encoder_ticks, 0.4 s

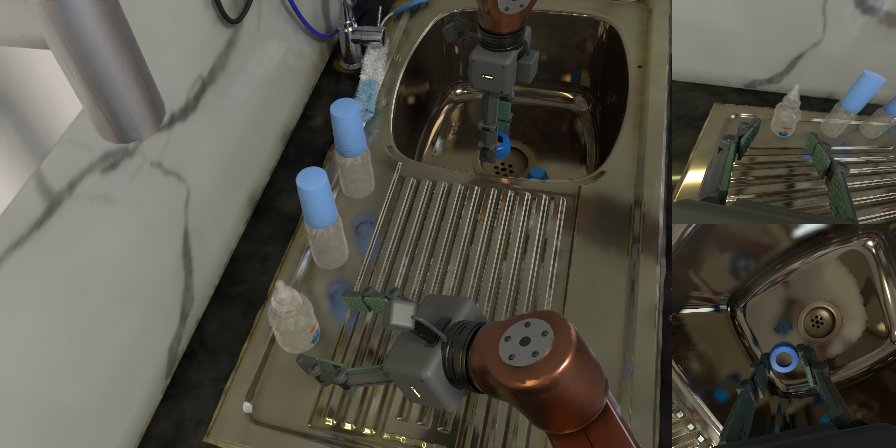R joints 95 56 -122 81 -63 48 -139, 594 -251 808, 0 5 -100, -19 -98 -5, 46. L joints 51 65 -73 115 0 -45 87, 699 197 921, 84 -23 -50, -26 -96 0, 80. Torso joints 387. Camera 491 534 1578, 30 -57 -77, -94 -30 -15
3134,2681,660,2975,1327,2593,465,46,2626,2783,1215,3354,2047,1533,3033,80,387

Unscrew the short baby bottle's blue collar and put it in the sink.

3010,2598,667,2866,1318,2522,457,37,2617,2816,1217,3403,2044,1519,3041,80,388
